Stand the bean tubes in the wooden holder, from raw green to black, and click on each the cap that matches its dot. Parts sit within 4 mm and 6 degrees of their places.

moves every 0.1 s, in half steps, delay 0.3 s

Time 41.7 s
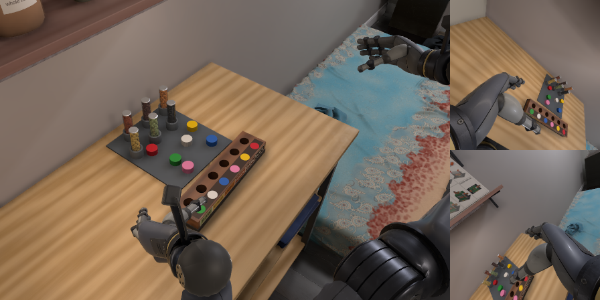C545 R584624450410539521524502597096t515488623i521606624m504606625r487607622l472604602e682637455 L480652356520544588592460500096t515512623i521394624m504394625r487393622l472396602e508691278

hold
R500494500 L500494500
R500480500e500482500 L500480500e498480499
R500464500e500464500 L500464500e500464500
R501454498e500454500 L501454498e500456500
R501456498e500456500 L501456498e500456500
R500462500e500462500 L500462500e504462500
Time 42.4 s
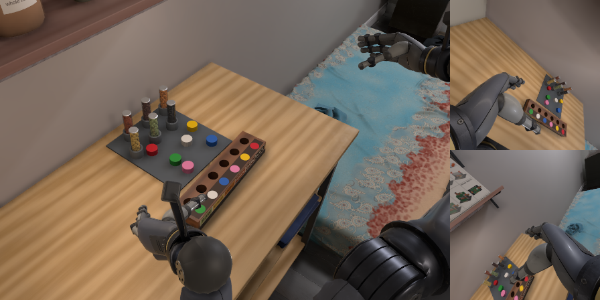C545 R584621450410539521524502597096t515488623i521606624m504606625r487607622l472604602e682636455 L480649356520544588592460500096t515512623i521394624m504394625r487393622l472396602e508690278

R499478502e503476499 L499478502e506478500
hold
hold
L500500500
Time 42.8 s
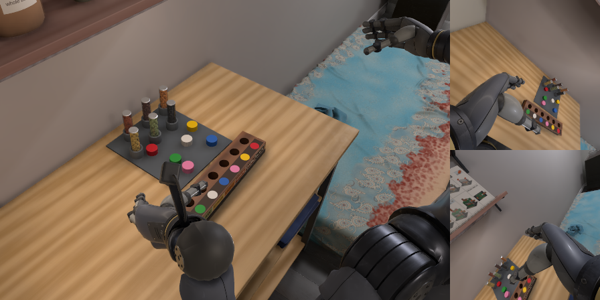C545 R584612450410538521524502597096t515488623i521606624m504606625r487607622l472604602e682626455 L480640356519544588592460500096t515512623i521394624m504394625r487393622l472396602e508680278

hold
hold
B502500504
B506500515
B512500531
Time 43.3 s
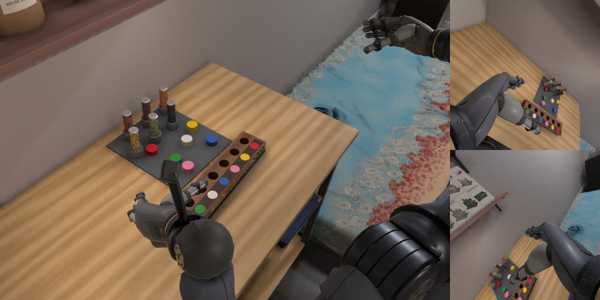C545 R584612450410539521524502597096t515488623i521606624m504606625r487607622l472604602e682625455 L480640356520544588592460500096t515512623i521394624m504394625r487393622l472396602e509679278

R496502500 L496502500 B518501546
R493502501 L496502498 B524501558
B527502565
B529502570
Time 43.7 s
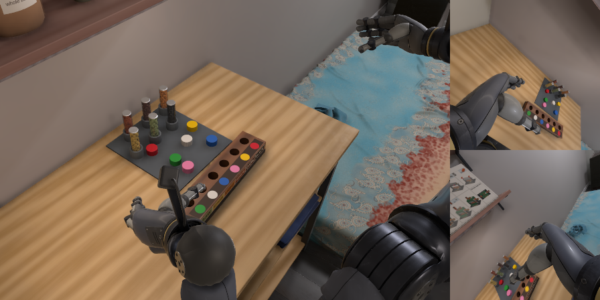C545 R578612450409538517520502598096t515488623i521606624m504606625r487607622l472604602e676625460 L478639352516544588592460504096t515512623i521394624m504394625r487393622l472396602e510679275

B530502572
B529502569
B527502565
B523501556
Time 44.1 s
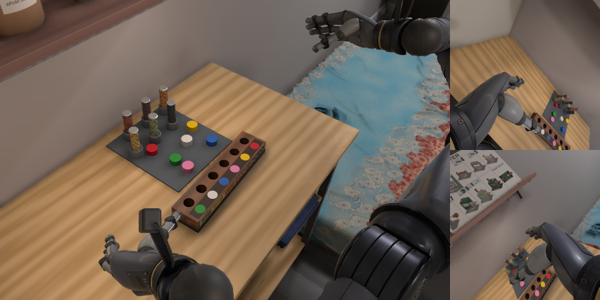C545 R549612449408539500500502600096t515488623i521606624m504606625r487607622l472604602e643625477 L470640334499544590589460521096t515512623i521394624m504394625r487393622l472396602e516680264

B518501544
B513501531
B507500517
R506498500 L501498503
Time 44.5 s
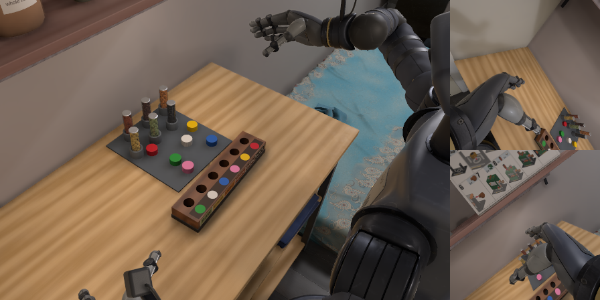C545 R520612443410539482481502598096t515488623i521606624m504606625r487607622l472604602e607625488 L465640314481544588583460538096t515512623i521394624m504394625r487393622l472396602e524680255

hold
hold
R500500500
hold
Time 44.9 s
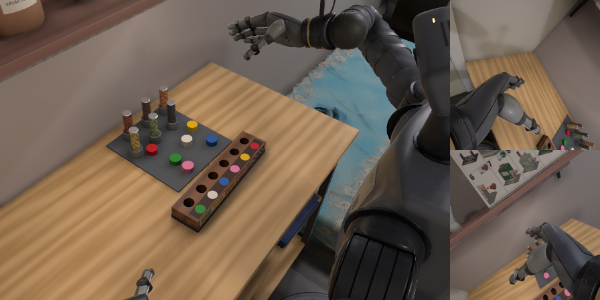C545 R511612439411539476475502597096t515488623i521606624m504606625r487607622l472604602e596625490 L464640308476544586581460543096t515512623i521394624m504394625r487393622l472396602e526680252

hold
hold
hold
R501500498
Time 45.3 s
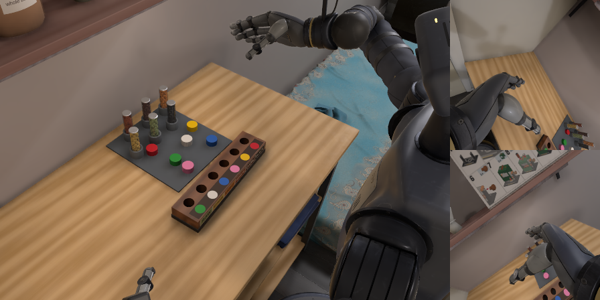C545 R512612439411539476475502597096t515488623i521606624m504606625r487607622l472604602e596625490 L464640308476544586581460543096t515512623i521394624m504394625r487393622l472396602e526679252

R494506493494498500500
R487516484484494498500
R483526473474488495500e496510498
R479534463464486493500e497510501
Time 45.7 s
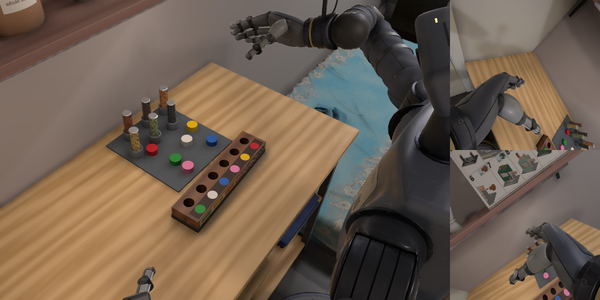C545 R512612439411539476475502597096t515488623i521606624m504606625r487607622l472604602e596625490 L464640308476544586581460543096t515512623i521394624m504394625r487393622l472396602e526679252

R476542453450484490500e494516500
R475548442438482487500e488526497
R475552431427484482500e484532498
R478552423414486477500e483534495
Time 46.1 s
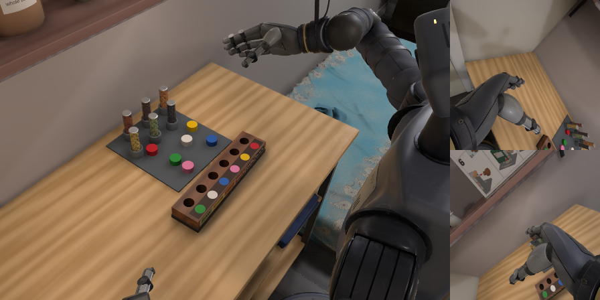C545 R509617433414536463469520593096t515488623i521606624m504606625r487607622l472604602e595627490 L464640308476544586581460543096t515512623i521394624m504394625r487393622l472396602e526680252

R482546419401488472500e489536495
R486538418392492463500e486544492
R488530421384498456500e488546493
R487520427377504446500e487550490
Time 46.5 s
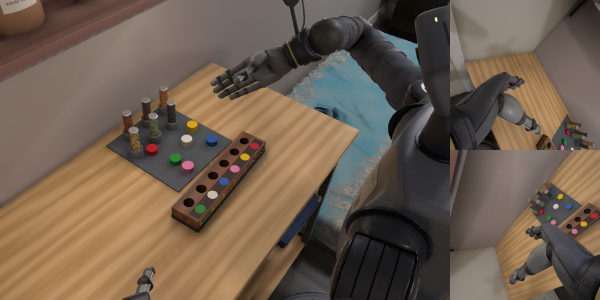C545 R504627418423519438465568564096t515488623i521606624m504606625r487607622l472604602e591633489 L464640308476544586581460543096t515512623i521394624m504394625r487393622l472396602e526679252

R484510439371508440500e490552487
R477502456368510432500e493556486
R469498472365512424500e494558484
R458502491365516419500e495558481
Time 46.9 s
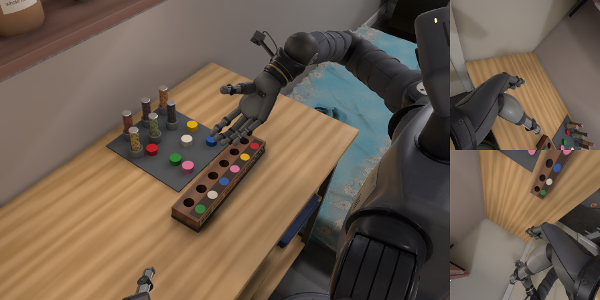C545 R501633401425486436494599487096t515488623i521606624m504606625r487607622l472604602e588643487 L464640308476544586581460543096t515512623i521394624m504394625r487393622l472396602e526679252

R449510509367518418500e498558480
R441520527369518419500
R437536541371520420500
R437552552376522422500
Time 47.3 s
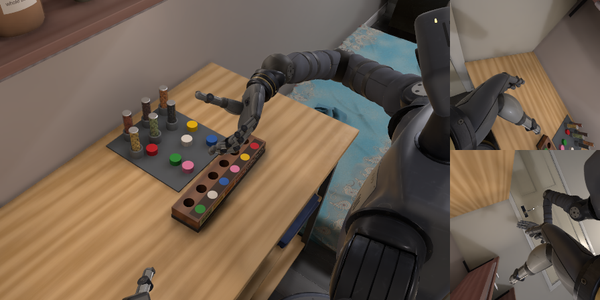C545 R494633395409482464529534411096t515488623i521606624m504606625r487607622l472604602e586655484 L464640308476544586581460543096t515512623i521394624m504394625r487393622l472396602e526679252

R441568558383524427500
R447584560389526434500e510548476
R456594558399528440500
R467598553409528447500e510540476
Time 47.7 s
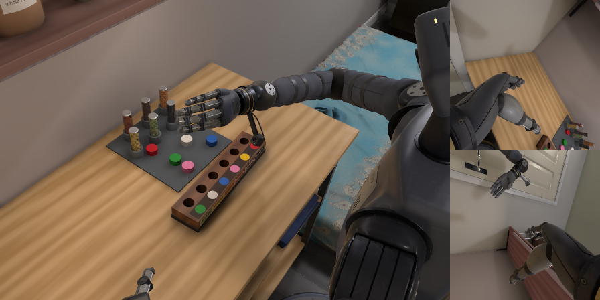C545 R480641404403516481505435424096t515488623i521606624m504606625r487607622l472604602e587667479 L464640308476544586581460543096t515512623i521394624m504394625r487393622l472396602e526679252

R478598547420528453500e510534480
R486592540434526461500e510528482
R492582534447524467500e506522485
R496566524459520474500e505516489
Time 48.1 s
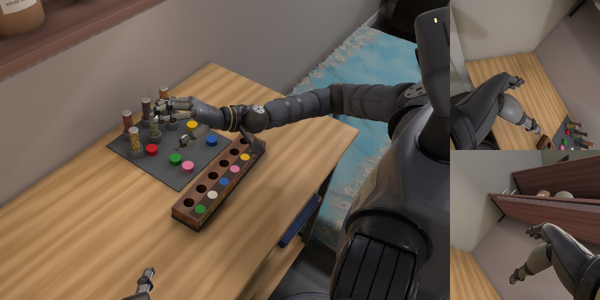C545 R471662416413543475458410492096t515488623i521606624m504606625r487607622l472604602e589676474 L464640308476544586581460543096t515512623i521394624m504394625r487393622l472396602e526679252

R500548515471514481500e503510493
R501528509485510489500e502506494
R500512504495504496500e501502498
R500502500498500499500
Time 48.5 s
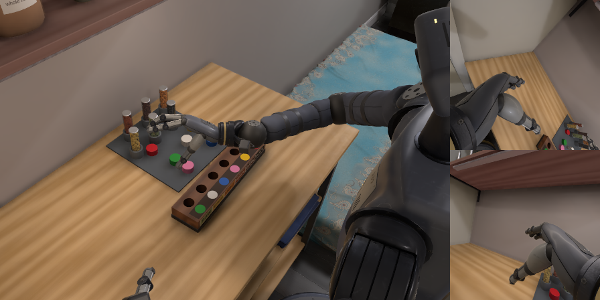C545 R469680423420552469439429536096t515488623i521606624m504606625r487607622l472604602e590681470 L464640308476544586581460543096t515512623i521394624m504394625r487393622l472396602e526679252

hold
hold
hold
hold
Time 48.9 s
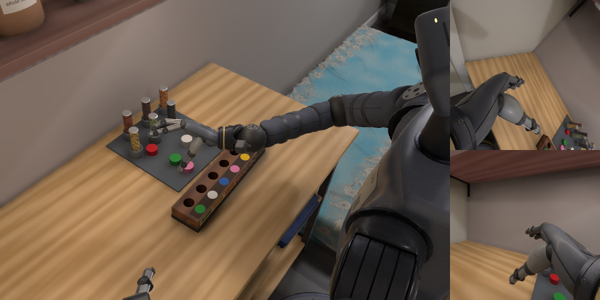C545 R469684424422554468438436544096t515488623i521606624m504606625r487607622l472604602e591682470 L464640308476544586581460543096t515512623i521394624m504394625r487393622l472396602e526679252

hold
R502500501i501500500m501500500r500484501l500495502
Ri502500500r500456492l502471507
Ri502500500m502500500r502439465l506443491
Rr503455448l507443463
Rl504470455
Rl500494469
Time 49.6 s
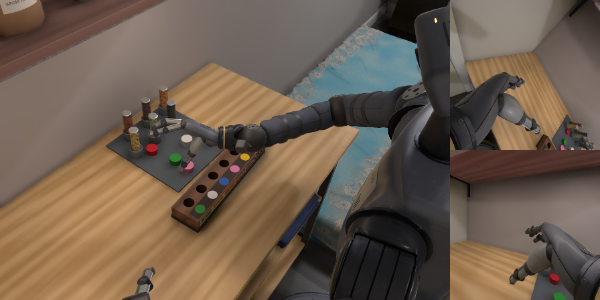C545 R469684424422554468438435544096t515488623i522605624m505606625r487585622l472593607e591682470 L464640308476544586581460543096t515512623i521394624m504394625r487393622l472396602e526679252

Rl500500491
R499500502t500502501i500496501m500497500r500500496l501500496
R497504518498504499500t500511501i500486501m500489500 L511498511495510502500
R495508539495508496500t500511501i500486501m500488500 L521496522489524506500
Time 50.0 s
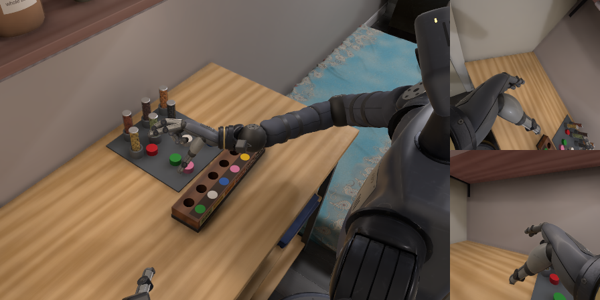C545 R469684424422554468438435544096t515488623i523606624m506606625r490540570l478539564e591682470 L464640308476544586581460543096t515512623i521394624m504394625r487393622l472396602e526679252

R492512555489514491500t500513500i501489500m500488500 L526496526487532510500
R490512565484520487500t500512500i501489500m500488500 L524496525486532512500
R490512565480524485500t500513500i500489500m500488500e495482513 L520496524486532512500
R490512561481524483500t500514500i500489500m500488500 L519496521485534509500
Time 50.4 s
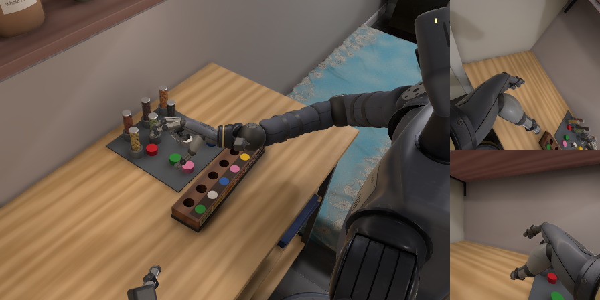C545 R469685428422554469438437547083t515497624i523593626m506597625r490540567l479539560e591682470 L467639310482547586585463538096t515512623i521394624m504394625r487393622l472396602e526679252

R491510557481526483500t500511500i500495500m500489500 L520496519485534509500
R492510555481526483500t500503500i500495500m500495500 L520496519487532510500
R491510553480526485500t500502500m500497500 L517494520487532510500
R492510551480524485500t500503499i500496499m500498499r500501499l500500499 L517494520487532510500
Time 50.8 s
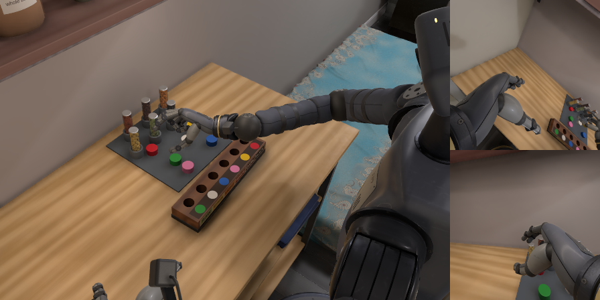C545 R466688442423559474441451564053t515513624i524579626m506582625r490540567l479539560e590679472 L472639315499555583595474519096t515512623i521394624m504394625r487393622l472396602e524677251

R491510553481524483500t499500500i500499500m500499500 L517496520487532510500
R491508553481526483500t500503500i500498500m500498500r500500499 L517496520487532510500
R490510554481526483500t500500501i500501500m500500501r499500500e475482503 L519496521486532512500
R491512557481526483500 L519496521487532510500
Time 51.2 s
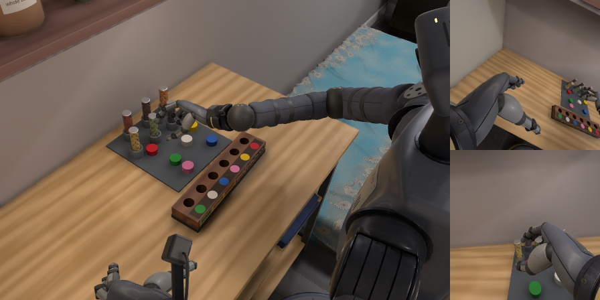C545 R465690453426564479450468581041t515519624i524574625m506575625r490540566l479539560e587677473 L477638319514564576598482497096t515512623i521394624m504394625r487393622l472396602e521673250

R489514563481524483500t500499500r500500501l500500501 L519496521485532509500
R485518567480524485500 L521496522485532509500
R477526555485518489500 L522496525487532510500
R468534534492510492500 L524496525487532510500
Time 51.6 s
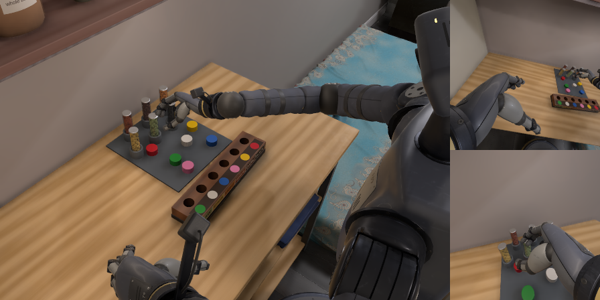C545 R463693465431570483464486592040t515519625i524574625m506574626r490540566l479539559e582674473 L481638323526573564596488475096t515512623i521394624m504394625r487393622l472396602e517667248

R470536515 L527494529486532512500
R475526503500502500500 L529494529487530510500
R488516497 L522496520491520505500
L511498509497508503500
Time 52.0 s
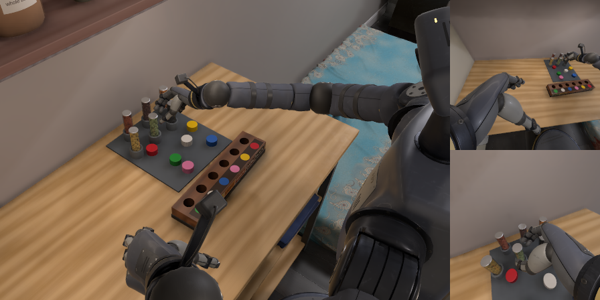C545 R458699477435574484475500597041t515519624i524574625m506575626r490540567l479539560e575672470 L486637328534581548588491454096t515512623i521394624m504394625r487393622l472396602e514659246

hold
hold
R498502499t500503500i500498500m500496499
R496504500t500511500i500489500m500488499
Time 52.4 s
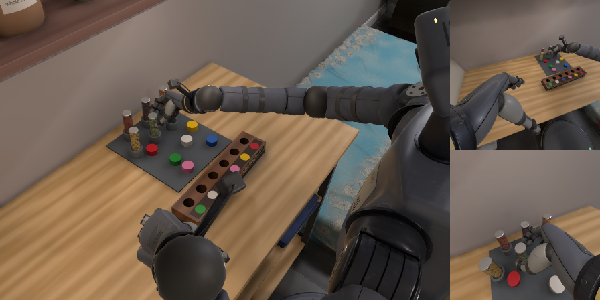C545 R455703477435574484476500597041t515519624i524574625m506575626r490540567l479539560e572673468 L491637332536586537581491441096t515512623i521394624m504394625r487393622l472396602e511650244

Rt500512500i500488500
R500500500t500504499i500498499m500498499r500500499l500500499
Rt501507498i499499499m500499499r500500497l501500497
hold
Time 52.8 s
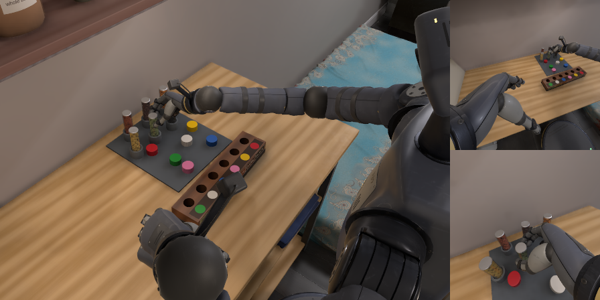C545 R454703477435574484476500597032t515523624i524571625m506569625r490540567l479539560e572674467 L491637332536586537581492441096t515512623i521394624m504394625r487393622l472396602e511650245

Ri499497500m500496500r500500497l501501497
R500496500t500504499i500496499m500496499r500500497l501500497
R500474500r500500497l500500498e498486510
R502450494t500505499r500500497l500500498e498478514
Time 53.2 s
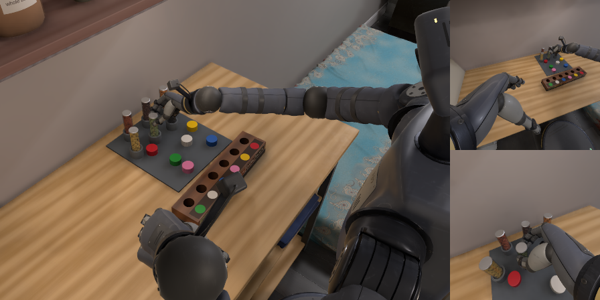C545 R454703477435574484476500597023t515528624i523567625m506566625r490540564l479539558e572674467 L491637332536586537581492442096t515512623i521394624m504394625r487393622l472396602e511650245

R515440469500496500500i500498500r500500497l500501498
R527442440500492500500
R538458419500490500500
R543474403500486500500t501506499i499497499r500501499l500501499e519508506
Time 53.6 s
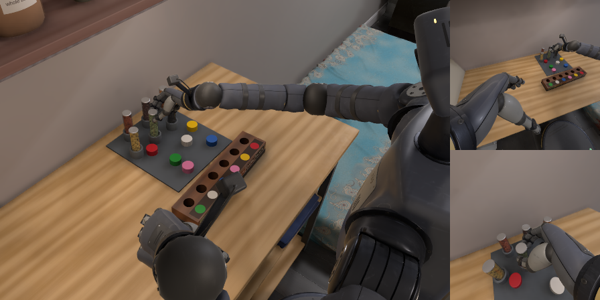C545 R454698477435574484476500597023t515528624i524566625m506565625r490540561l479539555e572671469 L491637332536586537581492442096t515512623i521394624m504394625r487393622l472396602e511650245

R545486397500482500500e518510503
R545490397498480499500e515512500
R545492397498480499500r499501499e512512498
R546492396501480498500
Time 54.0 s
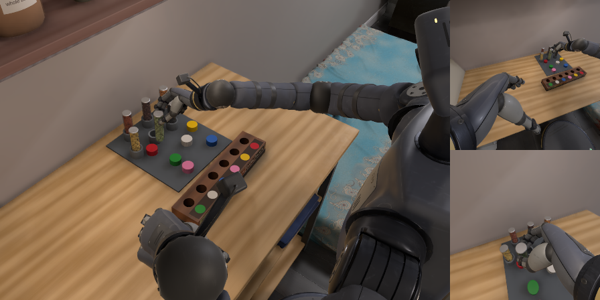C545 R462688460436574480469499595023t515528624i524566625m506565625r490540559l479540553e575672471 L491637332536586537581492442096t515512623i521394624m504394625r487393622l472396602e511650245

R546494396501480498500
R545494397500480500500
R545500397498482499500e494516484
R543504403498484499500
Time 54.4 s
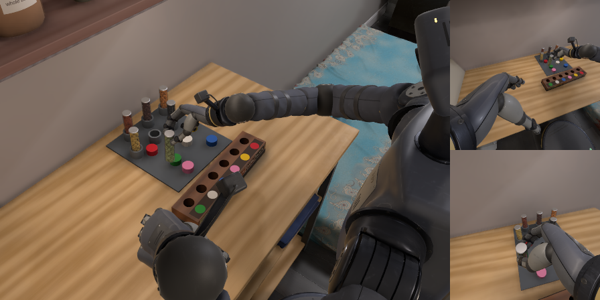C545 R472686438440574471456499590023t515528624i523566625m506565625r490541558l478541552e578674470 L491637332536586537581492442096t515512623i521394624m504394625r487393622l472396602e511650245

R535512421500490500500
R525522445
R512520472500498500500 L500500500
R503514493
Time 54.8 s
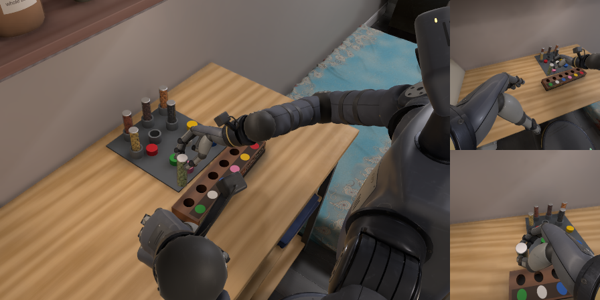C545 R482686416444574463445500583023t515528624i523566625m506565625r490541557l478541552e576678466 L491637332536586537581492442096t515512623i521394624m504394625r487393622l472396602e511650245

hold
R499502502
hold
R500500500
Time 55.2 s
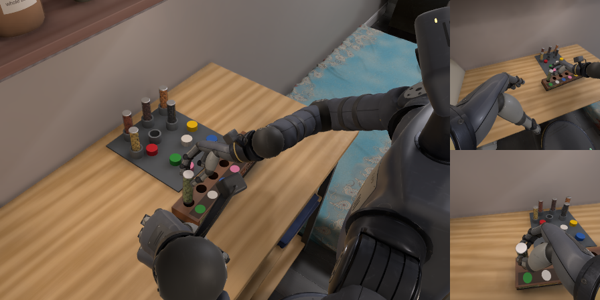C545 R485690408445574462443499582023t515528624i523566625m506565625r490541557l478541552e576682463 L491637331536586537581492442096t515512623i521394624m504394625r487393622l472396602e512650245

hold
R499506502499500497500
R499514502500500494500
R499518502
R500522500e506502502
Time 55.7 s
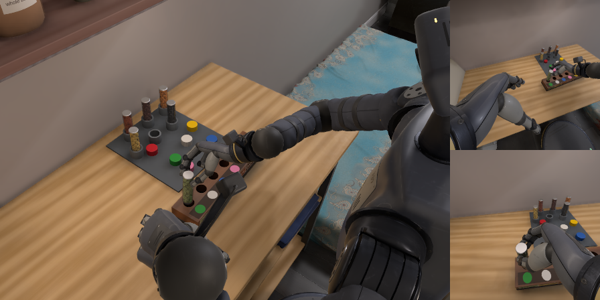C545 R485690408445574462443500582023t515528624i523566625m506565625r490541557l478541552e576682463 L491637332536586537581492442096t515512623i521394624m504394625r487393622l472396602e512650245

R500528500
R502532501
R502532501
R500528500
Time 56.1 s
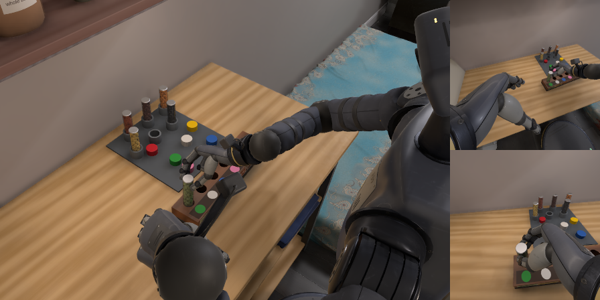C545 R485695408447576462443501582023t515528624i523566625m506565625r490541557l478541552e577682463 L491637331536586537581492442096t515512623i521394624m504394625r487393622l472396602e512650245

R500516500
hold
hold
hold
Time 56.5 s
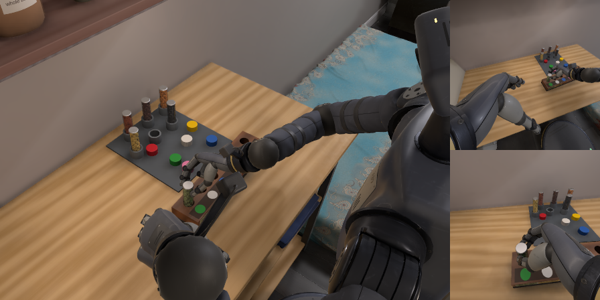C545 R485701409447576462443501582023t515528624i523566625m506565625r490541557l478541552e579685462 L491637332536586537581492442096t515512623i521394624m504394625r487393622l472396602e512650245

R500502500t499503499i500499500m500499500
R500500500t499500500i500499500m500499500
Rt500498500i500502500m500502500
Rt500497500i500503500m500503500
Rt500496500i500504500m500504500
R502494501t500494500i500505500m500506500r500500502l500500502
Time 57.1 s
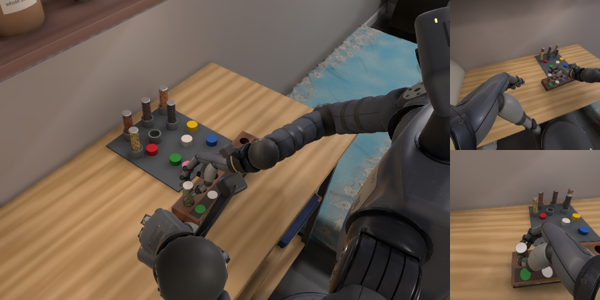C545 R485701409447576462443501582024t515527624i524567625m506565625r490541557l478541552e579685462 L491637332536586537581492442096t515512623i521394624m504394625r487393622l472396602e512650245

R502476501i500504500m500506500r501498503
R498456506i500503500r500499506l501497503e483480510
R484444524l501498503e480468517
R467444547499502502500l501499503e486466522
